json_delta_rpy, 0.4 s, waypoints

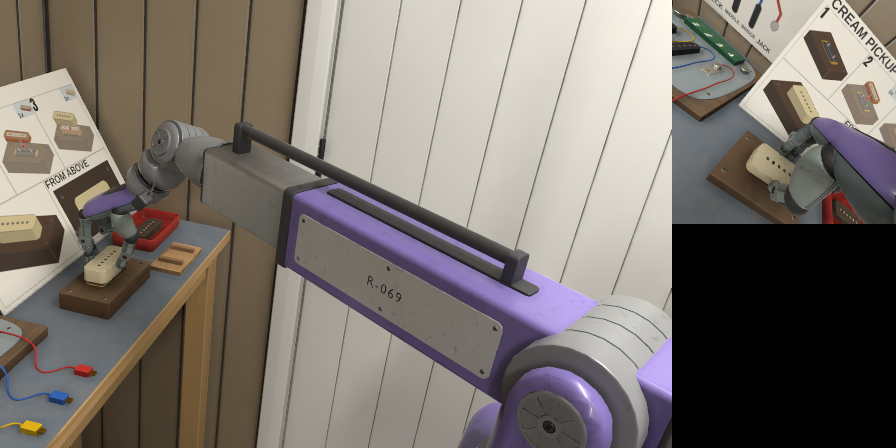R 748 -150 62, 1 -2 -100, 97 24 0, 30, tips 14 25 122, 24 69 123, 6 70 123, -8 29 65, -17 31 57. Camera 98 520 570, 35 -84 -41, -89 -44 14

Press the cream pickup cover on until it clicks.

{"arm": {"position": {"x": -0.1, "y": 0.0, "z": -14.8}, "rotation": {"roll": 0.0, "pitch": 0.0, "yaw": -1.0}, "grip": 0.16, "thumb": {"thumb_x": 4.6, "thumb_y": 36.2, "thumb_z": -16.1}, "index": {"index_x": -2.5, "index_y": -18.6, "index_z": -5.0}, "middle": {"middle_x": -0.3, "middle_y": -19.9, "middle_z": -7.4}, "ring": {"ring_x": -0.8, "ring_y": 0.7, "ring_z": -1.3}, "little": {"little_x": 0.2, "little_y": 0.1, "little_z": 1.7}}}
